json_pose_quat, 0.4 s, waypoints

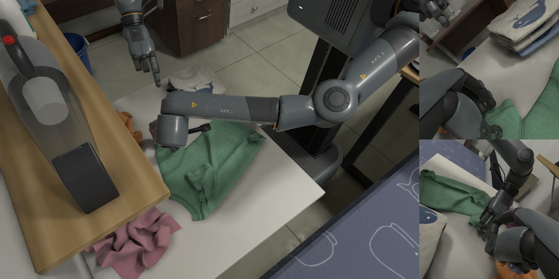R 567 -233 884, 3 8 -100, 33 94 9, 0, tips 35 78 94, 30 110 121, 6 40 65, -13 37 59. L 623 -47 768, -1 0 -100, 14 99 0, 28, tips 16 -24 124, 26 -69 125, 6 -69 124, -15 -70 121. Base. Camera 816 426 1496, -33 -47 -82, -82 58 0
{"right": {"position": [0.567, -0.233, 0.884], "rotation": [0.006, 0.169, 0.985, 0.044], "gripper": 0.000, "thumb": [0.035, 0.078, 0.094], "index": [0.030, 0.110, 0.121], "middle": [0.006, 0.040, 0.065], "ring": [-0.013, 0.037, 0.059]}, "left": {"position": [0.623, -0.047, 0.768], "rotation": [0.006, -0.069, -0.998, 0.002], "gripper": 0.028, "thumb": [0.016, -0.024, 0.124], "index": [0.026, -0.069, 0.125], "middle": [0.006, -0.069, 0.124], "ring": [-0.015, -0.070, 0.121]}, "base": [0.000, 0.000, 0.000]}

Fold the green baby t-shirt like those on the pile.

{"right": {"index": [0.029, 0.110, 0.121], "ring": [-0.013, 0.038, 0.060]}, "left": {"position": [0.624, -0.047, 0.755], "rotation": [0.005, -0.068, -0.998, 0.003], "gripper": 0.029, "index": [0.025, -0.069, 0.125], "ring": [-0.014, -0.070, 0.121]}}
